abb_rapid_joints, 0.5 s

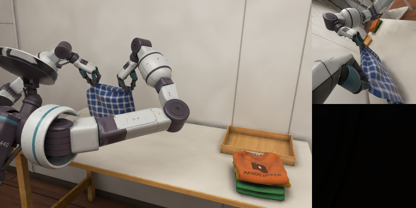R joints 129 44 -54 99 111 -101 -74, 714 -170 1099, 46 1 -89, -57 77 -29, 0, tips 21 51 150, 30 69 153, 6 66 152. L joints 121 43 -46 115 85 -80 -18, 713 80 1100, 46 0 -89, -19 98 -9, 0, tips 21 -47 154, 29 -65 156, 5 -61 155. Torso joints 240. Base. Camera -630 -928 1487, 87 39 -30, 41 -91 3
T_ROB_R: MoveAbsJ [129.0,44.5,-53.9,99.0,111.0,-100.8,-74.0], vmax, fine, tool0;
T_ROB_R: g_MoveTo 0.0;
T_ROB_R: Set_thumb [21.1,51.3,150.5];
T_ROB_R: Set_index [29.8,68.9,153.0];
T_ROB_R: Set_middle [5.8,66.3,152.0];
T_ROB_L: MoveAbsJ [120.6,43.2,-46.4,114.7,84.9,-80.4,-18.3], vmax, fine, tool0;
T_ROB_L: g_MoveTo 0.0;
T_ROB_L: Set_thumb [20.8,-46.6,154.0];
T_ROB_L: Set_index [29.4,-65.2,155.6];
T_ROB_L: Set_middle [5.4,-61.5,154.6];
Set_torso [240.0];
Set_base [0.0,0.0,0.0];

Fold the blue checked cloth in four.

T_ROB_R: MoveAbsJ [133.1,41.8,-53.5,93.3,105.7,-100.1,-78.9], vmax, fine, tool0;
T_ROB_R: Set_thumb [23.9,63.9,145.6];
T_ROB_R: Set_index [29.8,59.5,149.7];
T_ROB_R: Set_middle [6.0,64.6,151.3];
T_ROB_L: MoveAbsJ [124.1,40.7,-46.4,109.5,80.8,-78.2,-23.8], vmax, fine, tool0;
T_ROB_L: Set_thumb [23.5,-71.6,144.6];
T_ROB_L: Set_index [28.7,-47.1,147.9];
T_ROB_L: Set_middle [6.7,-54.7,150.3];
Set_base [0.1,0.0,0.0];
